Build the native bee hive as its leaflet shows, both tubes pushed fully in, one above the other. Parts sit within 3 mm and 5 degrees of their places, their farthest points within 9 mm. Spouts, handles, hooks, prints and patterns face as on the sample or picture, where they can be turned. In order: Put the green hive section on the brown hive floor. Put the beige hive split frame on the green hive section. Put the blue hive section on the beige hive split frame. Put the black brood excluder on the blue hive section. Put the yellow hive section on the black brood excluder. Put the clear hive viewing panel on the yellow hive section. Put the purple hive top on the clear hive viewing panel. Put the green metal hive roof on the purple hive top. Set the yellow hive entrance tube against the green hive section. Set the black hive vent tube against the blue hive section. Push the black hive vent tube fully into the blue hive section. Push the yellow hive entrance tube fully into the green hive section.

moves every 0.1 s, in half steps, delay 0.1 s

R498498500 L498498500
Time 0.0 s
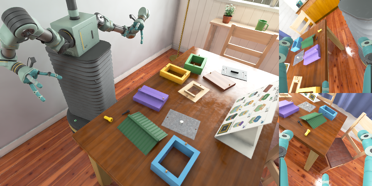C543 R387640408583543465456511411142t500418647i571541647m429541647e382563417 L492634555468543416411517542142t500582647i571459647m429459647e481662638

B502503498
B506511492
B513521484
B519532476
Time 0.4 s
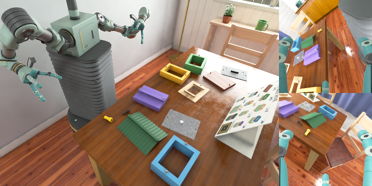C543 R386640410583543463455512412142t500418647i571541647m429541647e384563420 L495633555466543416412517544142t500582647i571459647m429459647e487662639

B525541470
B530549464
B534553460
B536556458
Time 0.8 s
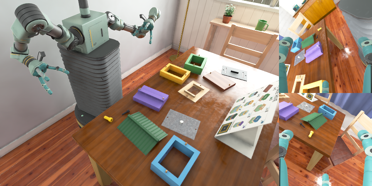C543 R393640425578543455446511417142t500418647i571541647m429541647e390563434 L516634558458543420417516553142t500582647i571459647m429459647e514662642

B536557457
B535556458
B533553460
R496498503 B530548464
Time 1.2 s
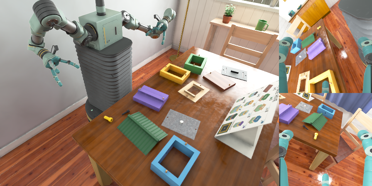C543 R401640441572543446436511424142t500418647i571541647m429541647e399563450 L540634558449543426424516562142t500582647i571459647m429459647e548662641

B525541469
L494496499 B520532476
B513522484
B507511492
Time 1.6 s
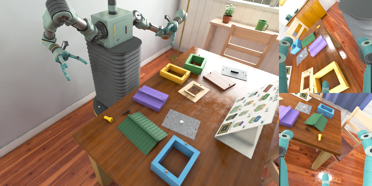C543 R408640450568543440431511429142t500418647i571541647m429541647e405563459 L554634557443543430428516568142t500582647i571459647m429459647e568662639

B502506495
B503512491
B506525482
B509538474
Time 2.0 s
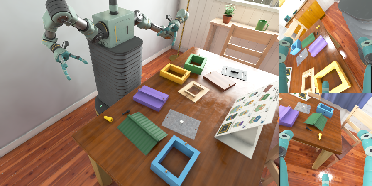C543 R406641453567542439429512431142t500418647i571541647m429541647e407563463 L555633556442544432431517570142t500582647i571459647m429459647e575662639

B512549467
B515557461
B516562457
B517565455
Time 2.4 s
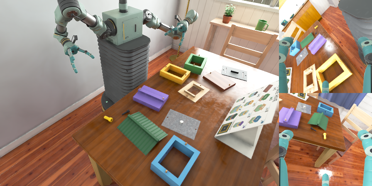C543 R415639473559543432422511439142t500418647i571541647m429541647e415563482 L574634559434543438438516577142t500582647i571459647m429459647e600662638

B517565455
B517562456
B515557460
B513550465
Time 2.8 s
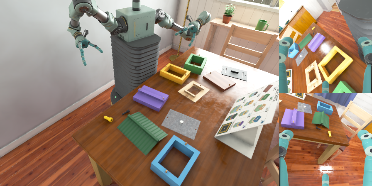C543 R424640493550543425415511449142t500418647i571541647m429541647e425563502 L593634558427543447448516584142t500582647i571459647m429459647e629662633

B510541471
B507530479
B504518487
hold
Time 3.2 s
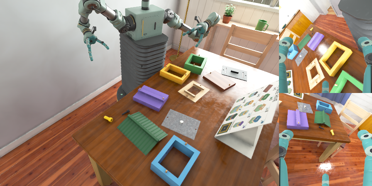C543 R430639503545543422411511455142t500418647i571541647m429541647e431563512 L603634557424543452454516587142t500582647i571459647m429459647e643662629

hold
hold
hold
hold
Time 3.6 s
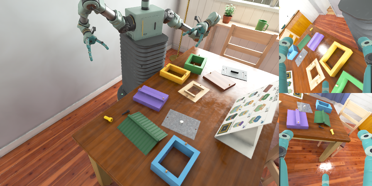C543 R429640503545543422411511455142t500418647i571541647m429541647e431563512 L602634557424543452454517587142t500582647i571459647m429459647e643662630

hold
hold
hold
hold
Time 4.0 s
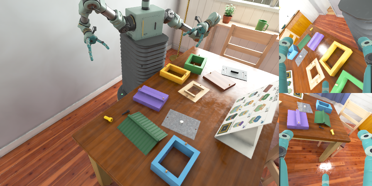C543 R430640503545543422411511455142t500418647i571541647m429541647e431563512 L603634557424543452454516587142t500582647i571459647m429459647e643662630

hold
hold
R497498505501500504500
R495500507501498506500
R491500508502498510500
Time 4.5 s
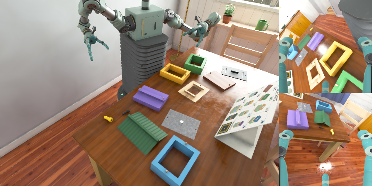C543 R429640503545543422411510455142t500418647i571541647m429541647e431563512 L603634557424543452454516587142t500582647i571459647m429459647e643662630

R489502510502496514500
R486502512505496517500e516506485
R484502515505494519500e517508481
R480502517506494523500e521510478
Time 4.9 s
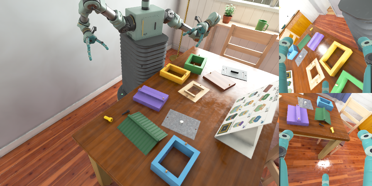C543 R428641505543548423412505453142t500418647i571541647m429541647e433563511 L602634557424543452454516587142t500582647i571459647m429459647e643662630

R479502518506492527500e523512478
R475500522507490531500e525512478
R473500523509488533500e526512475
R470498525510486535500e528514473
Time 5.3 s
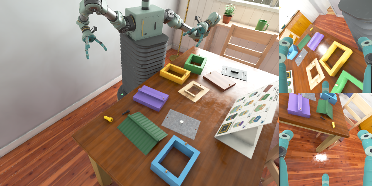C543 R424641507538557427414493449142t500418647i571541647m429541647e436565507 L603634557424543452454516587142t500582647i571459647m429459647e643662630

R468496527512486539500e530518471
R466494530513484542500e534520470
R465490532515480544500e537522466
R465486532518478548500e539526465
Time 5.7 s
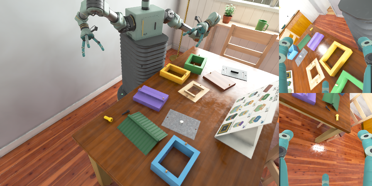C543 R419641512530569434421479442142t500418647i571541647m429541647e440568503 L602634557424543452454516587142t500582647i571459647m429459647e643662630

R463482534520474549500e541528465
R463476534522472551500e543532463
R463472534524470551500e544538460
R465466534529468552500e547542462
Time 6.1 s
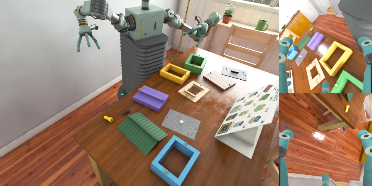C543 R412639518516584448441466427142t500418647i571541647m429541647e446572498 L603634557424543452454516587142t500582647i571459647m429459647e643662630

R467460534531464554500e549546462
R469454531535460555500e551550462
R472446529537458555500e551556462
R476440526541456554500e553560461
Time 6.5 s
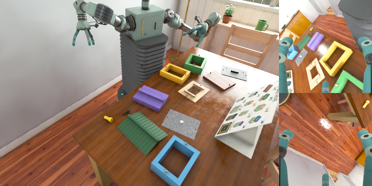C543 R407634523501593463464466413142t500418647i571541647m429541647e453580492 L603634557424543452454516587142t500582647i571459647m429459647e643662630

R481434521545454556500e553568463
R487430518551452555500e553576463
R496424511555450554500e551584465
R503420506561448551500e554586469
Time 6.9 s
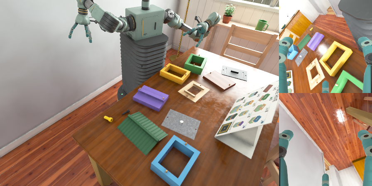C543 R403623527478596485496484401142t500418647i571541647m429541647e461590486 L603634557424543452454516587142t500582647i571459647m429459647e643662630

R512418496564448548500e552594471
R521416491570448547500e553600475
R531416481574448545500e551606480
R544418473580448544500e552612486
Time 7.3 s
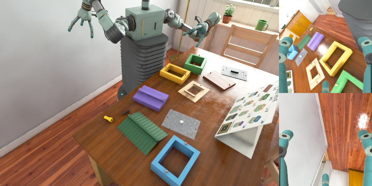C543 R405609526450586512527528408142t500418647i571541647m429541647e469605482 L603634557424543452454516587142t500582647i571459647m429459647e643662630

R557422465586450541500e545618491
R568426457591452540500e542626497
R579436449595456539500e539630506
R592446441599460537500e541632514
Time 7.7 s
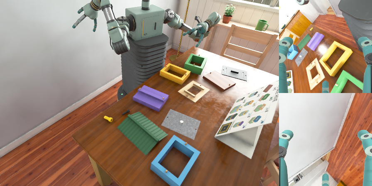C543 R413597521430565529536568437142t500418647i571541647m429541647e476624482 L603634557424543452454516587142t500582647i571459647m429459647e643662630

R594456430595468535500e531628519
R574462407573482537500
R544470382547492539500
R521480365528500538500
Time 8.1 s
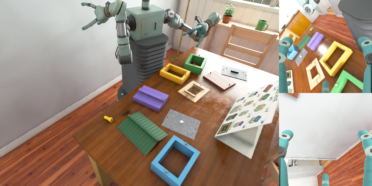C543 R427589509414531540526595482142t500418647i571541647m429541647e478642484 L603634557424543452454516587142t500582647i571459647m429459647e643662630

R529486392527510532500e477542510
R562484442538524524500e487528508
R598478490545538517500e499518506
R626474516549548512500e503514506
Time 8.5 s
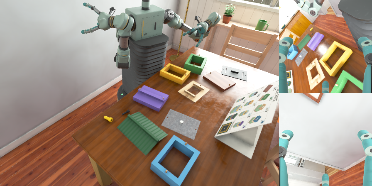C543 R433586494413507550508600500142t500418647i571541647m429541647e475647486 L602634557424543452454516587142t500582647i571459647m429459647e643662630

R642478524545554513500e505510503
R647486521535554517500e505510503
R625488524498528539500e498502500
R594488529458492566500e489490496
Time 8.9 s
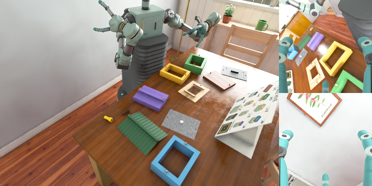C543 R456582497431487571503598521142t500418647i571541647m429541647e475649486 L603634557424543452454516587142t500582647i571459647m429459647e643662630

R564486534425456587500e483482493
R550486533413436599500e481480493
R545488527409426602500e479480493
R546490519411422599500e479484495
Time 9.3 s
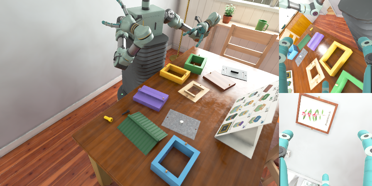C543 R468580502423477560454584473142t500418647i571541647m429541647e471646485 L603634557424543452454516587142t500582647i571459647m429459647e643662630

R547494513412416595500e477484496
R548498509418412592500e475484496
R551502504421406590500e471486497
R553506500426402585500e467486497
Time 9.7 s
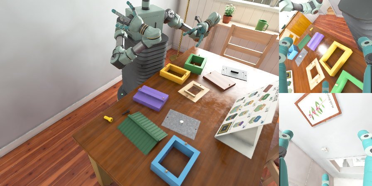C543 R475579503417460539446538425142t500418647i571541647m429541647e467643484 L603634557424543452454516587142t500582647i571459647m429459647e643662630

R554512493434396580500e469488499
R557518489443392574500e465490499
R559524487452388568500e468494501
R558532485462384565500e462492502
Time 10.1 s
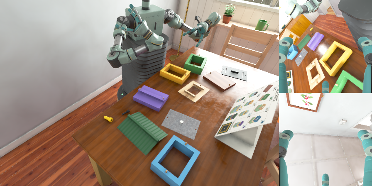C543 R486581501429430509501487401142t500418647i571541647m429541647e461641484 L603634557424543452454516587142t500582647i571459647m429459647e643662630

R558542481473382559500e462494504
R555552479484382551500
R553562479495382545500
R549572478506382539500e461490506
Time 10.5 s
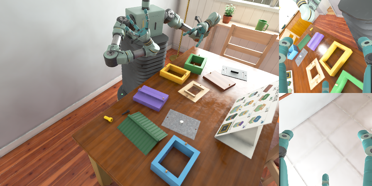C543 R495586497454413484558484420142t500418647i571541647m429541647e455640485 L603634557424543452454516587142t500582647i571459647m429459647e643662630

R537574480516396534500e453492508
R484546490506462527500e427486514
R424506506489540520500e401476524
R379474526467604511500e380464533
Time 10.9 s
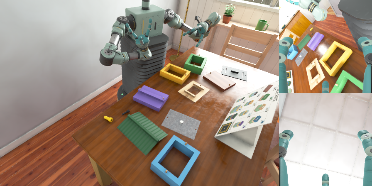C543 R500596494483408465589501454142t500418647i571541647m429541647e444638487 L603634557424543452454516587142t500582647i571459647m429459647e643662630

R365464544458636505500e371462543
R369468557455646497500e377466552
R381476568456648491500e380466560
R394484572455644485500e387468567
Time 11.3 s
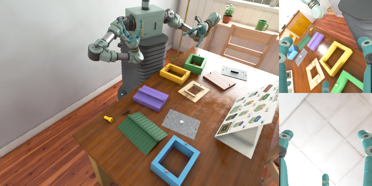C543 R479592501474404502538488408142t500418647i571541647m429541647e424632494 L603634557424543452454516587142t500582647i571459647m429459647e643662630

R407494576454642479500e392466572
R419502576451636473500e399468577
R431510576449632470500e406468582
R439518573446626466500e412466585
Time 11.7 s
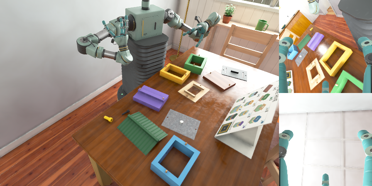C543 R463591515485414549453462420142t500418647i571541647m429541647e407626507 L602634557424543452454516587142t500582647i571459647m429459647e643662630

R448524567443620463500
R453530562439614461500
R460536555435606460500
R474544553425590461500
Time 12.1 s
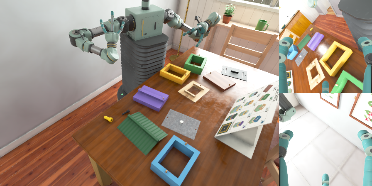C543 R457596525507433573414459471142t500418647i571541647m429541647e393621522 L602634557424543452454516587142t500582647i571459647m429459647e643662630

R511564559402560467500
R550586557377532475500
R577604540361514480500
R588608508357508478500
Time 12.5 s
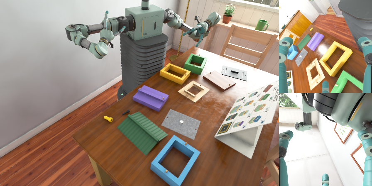C543 R459608535526476593405475520142t500418647i571541647m429541647e392619525 L602634557424543452454516587142t500582647i571459647m429459647e643662630

R593598473358506472500
R594578442359506466500
R598552415364508461500
R601520397367508456500
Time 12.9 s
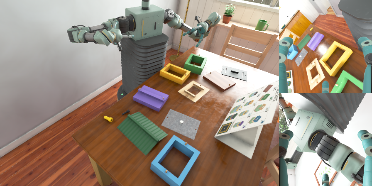C543 R474626530531545584405511530142t500418647i571541647m429541647e398617515 L603634557424543452454516587142t500582647i571459647m429459647e643662630

R603486386373506454500
R603452382377506451500
R599420387382504448500
R593392396388504447500
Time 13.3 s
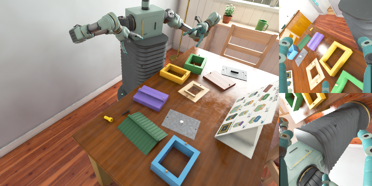C543 R491625511550578537414550511142t500418647i571541647m429541647e405614508 L603634557424543452454516587142t500582647i571459647m429459647e643662630

R578386406397500454500
R557416414410494470500
R536458419423490490500
R518490422434488505500
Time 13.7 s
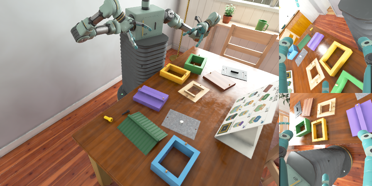C543 R504610494568573495428565476142t500418647i571541647m429541647e410610504 L603634557424543452454516587142t500582647i571459647m429459647e643662630

R510502425439488512500
R505502428444488515500e511490492
R504502435446490517500e509488494
R502500439450490518500e510482496
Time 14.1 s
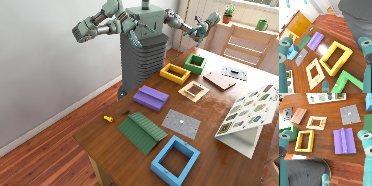C543 R506610481565572475427549452142t500418647i571541647m429541647e412608503 L603634557424543452454516587142t500582647i571459647m429459647e643662630

R501498443455490519500
R500494447458490519500
R497494454460492519500
R497492458464494518500
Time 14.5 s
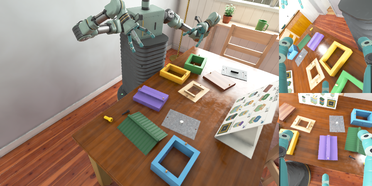C543 R506610471559570460426527438142t500418647i571541647m429541647e413606502 L603634557424543452454516587142t500582647i571459647m429459647e643662630

R496492464466494516500
R497492468470494515500
R498492472474494514500
R496492474478496514500
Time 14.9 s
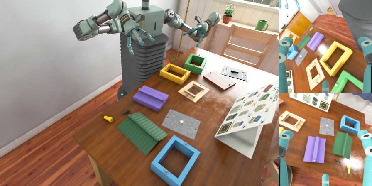C543 R505609464554567450427509432142t500418647i571541647m429541647e414606502 L603634557424543452454516587142t500582647i571459647m429459647e643662630

R497492478482496511500e502490500
R497492484483496509500
R498494488487498506500
R497496492491498506500
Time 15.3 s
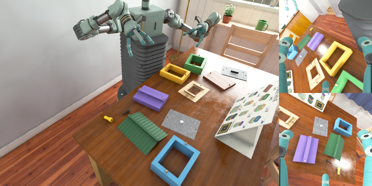C543 R505608460551565444429496430142t500418647i571541647m429541647e414604502 L603634557424543452454516587142t500582647i571459647m429459647e643662630

hold
hold
hold
hold
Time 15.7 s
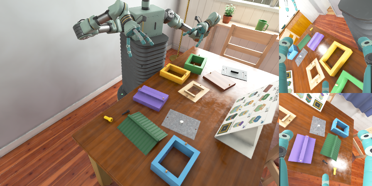C543 R505608460551564443429494430142t500418647i571541647m429541647e414604502 L603634557424543452454516587142t500582647i571459647m429459647e643662630

hold
hold
R499494504
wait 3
L502500502t500499500i499501500m501501500
L512508502506498501500t500491500i492505500m508505500
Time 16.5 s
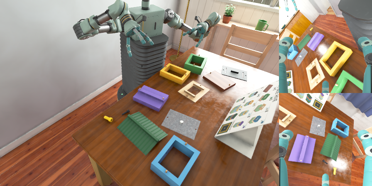C543 R505608460551564443429494430142t500418647i571541647m429541647e414604502 L603634557424543452454516587142t500582647i571459647m429459647e643662630

L529518501514494500500t500488500i490506500m510506500
L549532500524488500500t500489500i490505500m510505500
L565542500535484501500t500492500i490505500m509505500
L577550500540480500500t500494500i490505500m510505500
